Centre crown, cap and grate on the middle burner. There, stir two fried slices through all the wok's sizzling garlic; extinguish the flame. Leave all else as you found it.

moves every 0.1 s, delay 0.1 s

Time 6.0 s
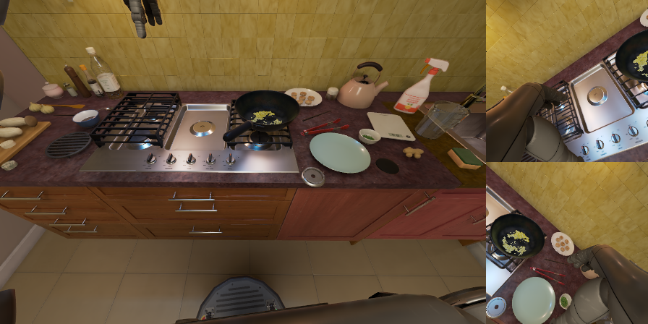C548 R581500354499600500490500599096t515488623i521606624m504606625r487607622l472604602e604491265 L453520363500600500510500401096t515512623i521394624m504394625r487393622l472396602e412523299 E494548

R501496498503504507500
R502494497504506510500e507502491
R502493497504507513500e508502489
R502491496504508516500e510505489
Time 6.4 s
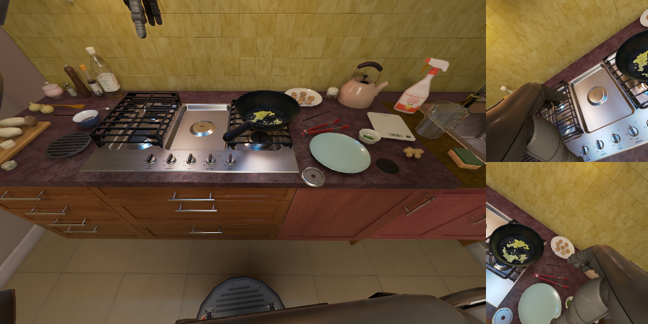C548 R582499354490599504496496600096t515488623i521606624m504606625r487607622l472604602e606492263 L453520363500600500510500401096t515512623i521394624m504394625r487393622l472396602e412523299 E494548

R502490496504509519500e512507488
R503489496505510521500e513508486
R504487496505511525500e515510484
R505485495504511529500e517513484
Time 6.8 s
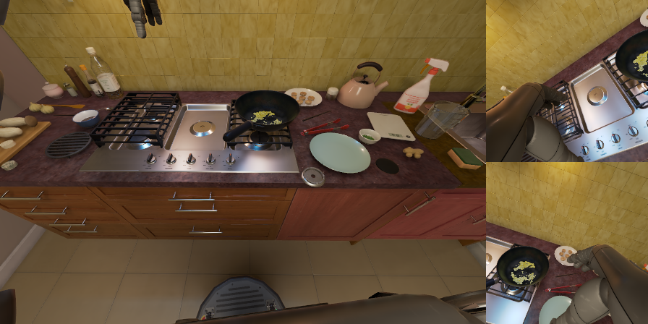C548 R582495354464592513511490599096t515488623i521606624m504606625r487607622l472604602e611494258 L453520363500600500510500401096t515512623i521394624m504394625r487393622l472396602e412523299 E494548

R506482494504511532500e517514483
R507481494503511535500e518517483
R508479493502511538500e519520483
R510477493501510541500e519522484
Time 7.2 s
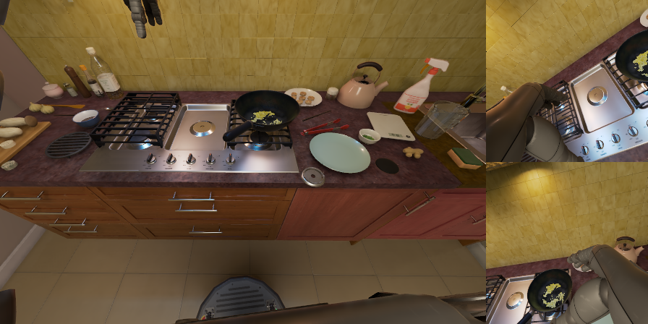C548 R584487353429565527531495595096t515488623i521606624m504606625r487607622l472604602e618500251 L453519363500600500510500401096t515512623i521394624m504394625r487393622l472396602e412523299 E494548

R513476492500508545500e518525485
R516477492498506549500e518528486
R518478492497504551500e518530489
R521479492495502554500e517532491
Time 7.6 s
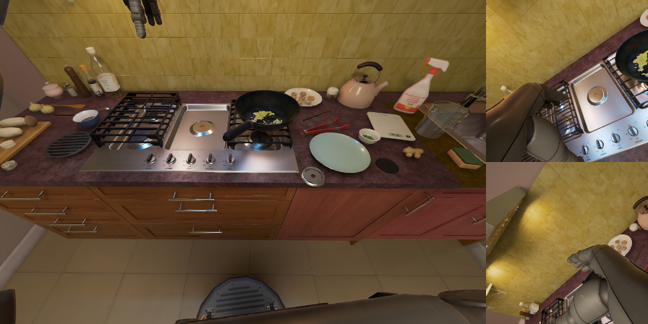C548 R590474350407501538537524590096t515488623i521606624m504606625r487607622l472604602e626511244 L453519363500600500510500401096t515512623i521394624m504394625r487393622l472396602e412523299 E494548

R523482493493498556500e516534496
R524486495492495558500e514534497
R524490497491491559500e513536503
R523496500490487560500
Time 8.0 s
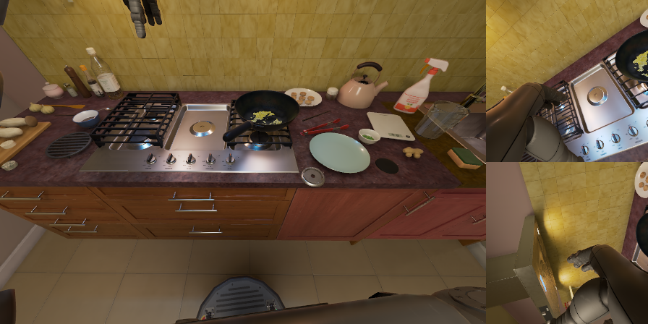C548 R601465348435435539500551586096t515488623i521606624m504606625r487607622l472604602e633525242 L453519363500600500510500401096t515512623i521394624m504394625r487393622l472396602e411523299 E494548

R521501504488483561500
R518506508487480562500
R517509511486476565500
R517512516486472568500
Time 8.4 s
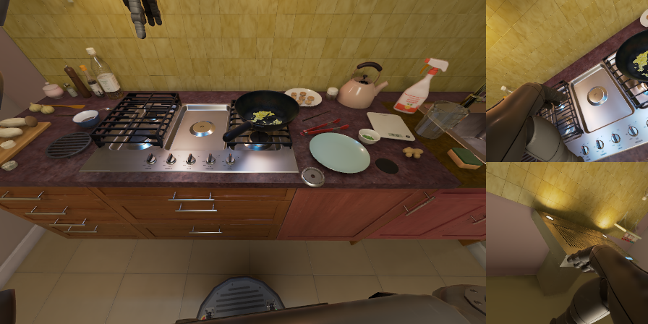C548 R613466351501411545435534568096t515488623i521606624m504606625r487607622l472604602e636539246 L453520363500600500510500401096t515512623i521394624m504394625r487393622l472396602e411523299 E494548

R514515521484470570500
R506520526482468570500e496524530
R495525530480468566500e494517530 Le500499499
R485531533478472559500e495510529
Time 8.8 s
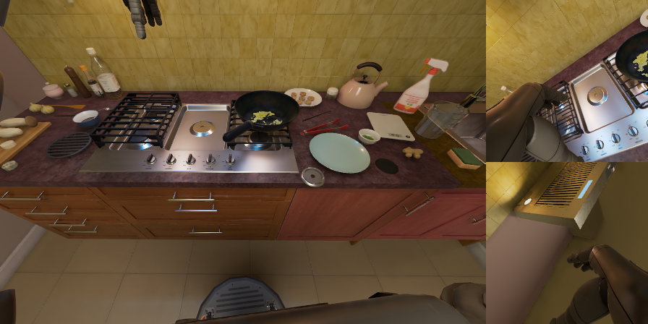C548 R620476362547457577414460530096t515488623i521606624m504606625r487607622l472604602e636552257 L453520363500600500510500401096t515512623i521394624m504394625r487393622l472396602e411523299 E494548

R482542533474480546500e496504520
R491559532470489531500e499500508
R506577528467497517500e502496498
R518589520465501507500e503495490
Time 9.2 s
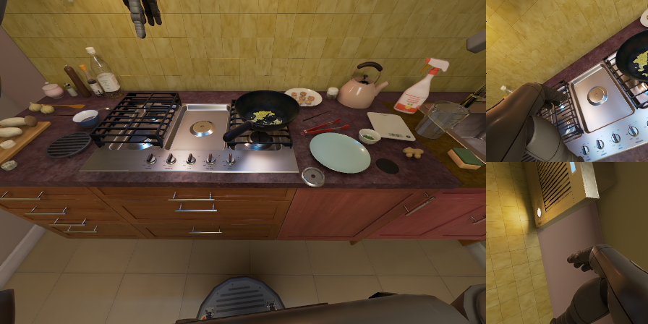C548 R616500377535520592443427538096t515488623i521606624m504606625r487607622l472604602e634554265 L453520363500600500510500401096t515512623i521394624m504394625r487393622l472396602e411522298 E494548

R523593509464501504500e503495488 Le499499499
R521591498465500503500e503496488 Le502503501
R518586487467499504500e503499489
R515581479469497505500e503500488
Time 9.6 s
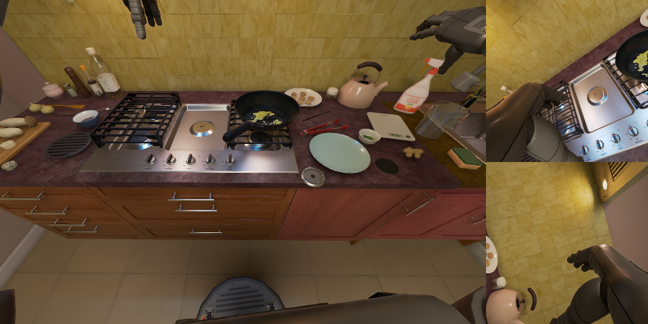C548 R624538381534560572447448567096t515488623i521606624m504606625r487607622l472604602e635552261 L453520363500600500510500401096t515512623i521394624m504394625r487393622l472396602e411523299 E494548

R512576473471496507500e502499488
R509567468473495508500
R507560466476495508500
R507554464479494507500
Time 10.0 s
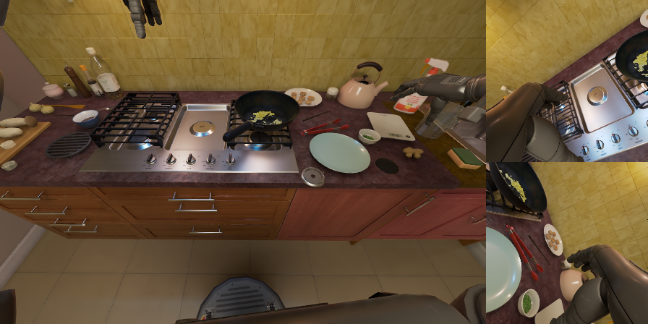C548 R630575367522590538446479581096t515488623i521606624m504606625r487607622l472604602e636552255 L453520363500600500510500401096t515512623i521394624m504394625r487393622l472396602e411523299 E494548

R507550463482494507500e502503488 Le501500501
R508544464485494507500e501504488
R509543462487494506500e502503487
R510539463489495505500e502501487
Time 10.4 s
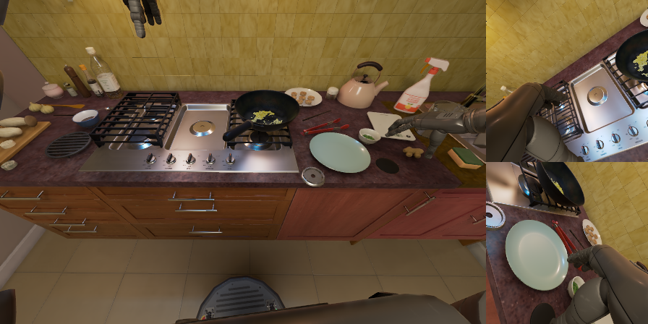C548 R632593353511598518441492580096t515488623i521606624m504606625r487607622l472604602e637551250 L453519363500600500510500401096t515512623i521394624m504394625r487393622l472396602e411523299 E494548

R509532468491496504500e501502489
R507527471493496504500e501502491 Le502500501
R506523474495497503500e501500491
R505518479496498502500e501499493
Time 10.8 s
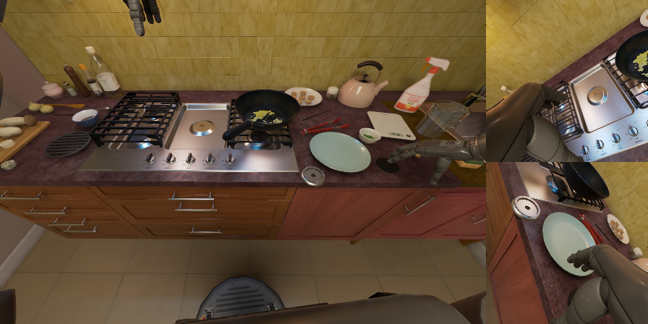C548 R636610338503600504435499576096t515488623i521606624m504606625r487607622l472604602e637552245 L453519363500600500510500401096t515512623i521394624m504394625r487393622l472396602e412523299 E494548

R504514482497498502500e501500495
R502509487498498502500e501501496
R501505491e501501498
R500502496499500500500e500501500
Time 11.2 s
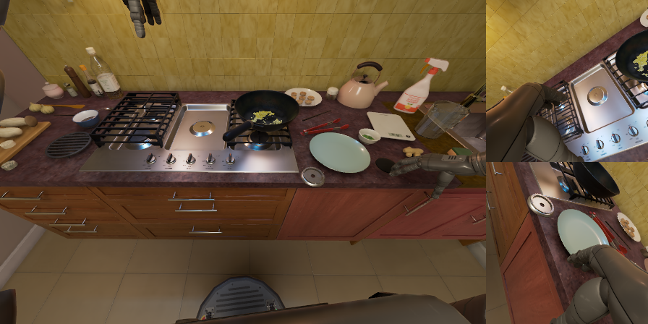C548 R638616331500600501433500574096t515488623i521606624m504606625r487607622l472604602e637552242 L453519363500600500510500401096t515512623i521394624m504394625r487393622l472396602e411523299 E494548

hold
hold
R499498499
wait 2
Ri501500500r500494501l500499501
Ri502500500m501500500r500467498l502482507
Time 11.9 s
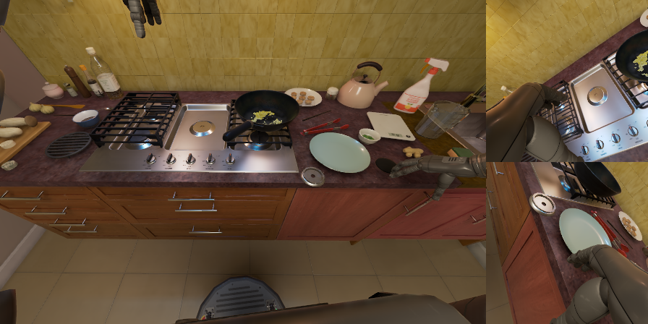C548 R638617330500600500433500575096t515488623i521606624m504606625r487607622l472604602e637552242 L453519363500600500510500401096t515512623i521394624m504394625r487393622l472396602e411523299 E494548

Rm502500500r502439474l505451500
Ri502500500r502446453l507438474
Rr505471452l505458454
Rr502495473l503486461
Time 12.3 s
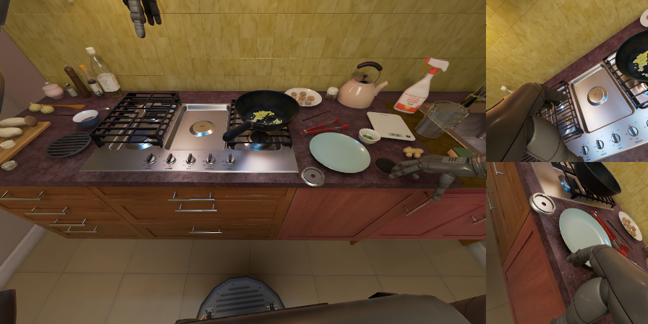C548 R638617330500600500433500575096t515488623i523606624m506606625r489546596l475553601e637552242 L453519363500600500510500401096t515512623i521394624m504394625r487393622l472396602e411523299 E494548

Rr500499491l501500483
Rr500500495l501500494
Rl501500496 B501502500
Rl500500498 B505508498
